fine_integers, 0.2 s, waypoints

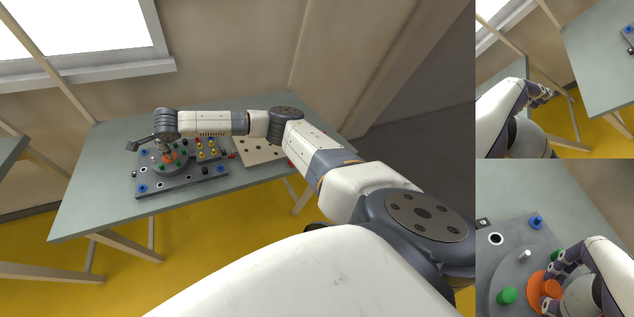R 612 6 72, 0 0 -100, 97 26 0, 17, tips 16 29 124, 24 60 126, 7 61 125, -10 43 56, -22 41 51. L 373 399 325, 0 0 -100, -100 0 0, 96, tips 15 12 123, 21 -106 124, 4 -106 125, -13 -107 122, -28 -104 102. Base. Head -28 50. Camera 117 -36 542, 56 -30 -77, -47 -88 0
61160,563,7157,19158,24877,65,1735,1572,2861,12432,2386,6043,12580,652,6148,12521,-1000,4326,5592,-2181,4147,5099,37270,39908,32477,-22200,22227,0,9600,1502,1197,12309,2112,-10565,12424,400,-10618,12530,-1257,-10691,12154,-2816,-10436,10223,0,0,0,-4927,8755

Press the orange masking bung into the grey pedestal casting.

61156,558,6257,19165,24872,4,244,1773,4406,12016,2208,5140,12283,629,5549,12300,-1012,4353,5576,-2129,4107,5142,37284,39904,32459,-22196,22234,5,9600,1502,1197,12309,2112,-10565,12424,400,-10618,12530,-1257,-10691,12154,-2817,-10436,10223,6,16,-2,-4915,8751
